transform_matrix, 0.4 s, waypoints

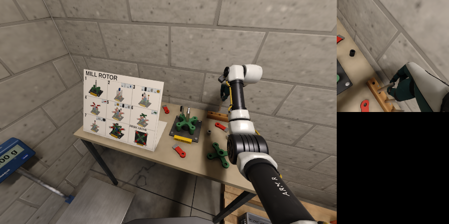R 686 -339 181, 1 -1 -100, 100 3 1, 0, tips 15 36 125, 16 59 125, 7 44 68, -9 40 60, -21 39 54. Base. Camera 91 -8 622, 74 -3 -67, -4 -100 0
matrix: -0.034 0.999 0.006 0.686 0.999 0.034 -0.007 -0.339 -0.007 0.005 -1.000 0.181; gripper: 0.000; thumb: 0.015 0.036 0.125; index: 0.016 0.059 0.125; middle: 0.007 0.044 0.068; ring: -0.009 0.040 0.060; little: -0.021 0.039 0.054
base: 0.000 0.000 0.000

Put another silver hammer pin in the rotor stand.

matrix: -0.259 0.966 0.011 0.637 0.966 0.259 0.002 -0.265 -0.001 0.011 -1.000 0.194; thumb: 0.016 0.043 0.122; index: 0.017 0.052 0.123; middle: 0.007 0.044 0.066; ring: -0.010 0.040 0.059; little: -0.021 0.041 0.053
